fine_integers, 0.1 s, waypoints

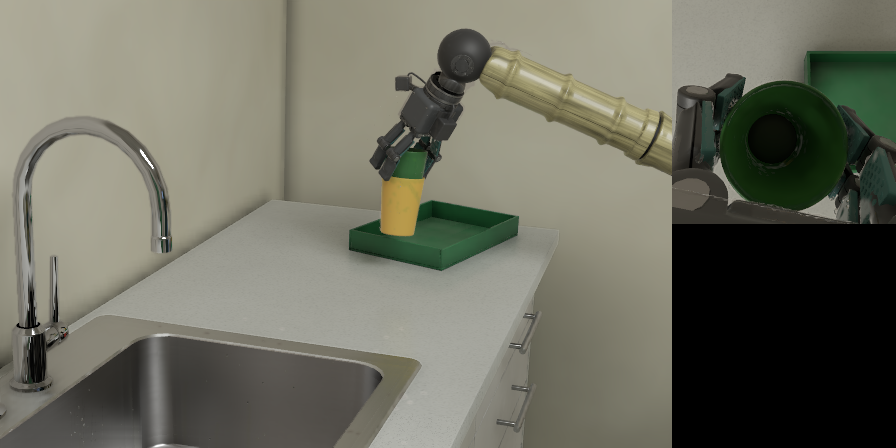R 614 -830 189, 43 -27 -86, -68 -72 -12, 72. Camera 504 1054 598, 11 -96 -26, -99 -12 3
61429,-82962,18860,27252,-11323,7944,7202

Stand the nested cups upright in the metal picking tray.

58855,-92470,18645,25795,-12572,7212,6559
